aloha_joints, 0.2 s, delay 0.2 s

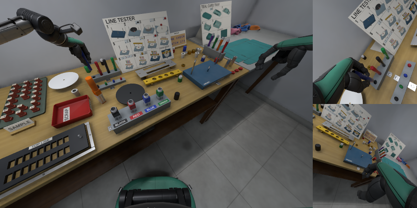R joints 98 93 -70 108 93 -69 4, 492 -422 201, 0 0 -100, 98 20 0, 47, tips 15 16 125, 24 77 125, 6 78 125, -9 41 66, -21 39 60. L joints 105 53 -91 71 78 -58 23, 692 347 132, 0 0 -100, -100 -1 0, 7, tips 15 -35 124, 24 -57 125, 6 -58 125, -10 -41 58, -22 -40 53. Torso joints 185. Base. Camera 170 -2 423, 62 -2 -78, -3 -100 1
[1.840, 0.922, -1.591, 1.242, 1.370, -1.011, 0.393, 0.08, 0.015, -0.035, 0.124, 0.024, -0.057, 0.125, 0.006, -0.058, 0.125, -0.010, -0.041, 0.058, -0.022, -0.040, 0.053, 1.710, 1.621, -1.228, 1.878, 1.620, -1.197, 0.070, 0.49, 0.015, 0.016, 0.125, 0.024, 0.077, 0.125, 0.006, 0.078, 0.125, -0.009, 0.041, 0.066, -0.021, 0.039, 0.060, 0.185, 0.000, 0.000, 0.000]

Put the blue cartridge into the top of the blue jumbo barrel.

[1.892, 0.987, -1.576, 1.607, 1.245, -1.151, 0.700, 0.00, 0.016, -0.048, 0.120, 0.023, -0.051, 0.123, 0.006, -0.052, 0.122, -0.010, -0.043, 0.056, -0.022, -0.041, 0.051, 1.709, 1.621, -1.228, 1.877, 1.620, -1.197, 0.070, 0.49, 0.015, 0.015, 0.125, 0.024, 0.077, 0.125, 0.006, 0.077, 0.125, -0.009, 0.041, 0.067, -0.021, 0.039, 0.060, 0.185, 0.000, 0.000, 0.000]
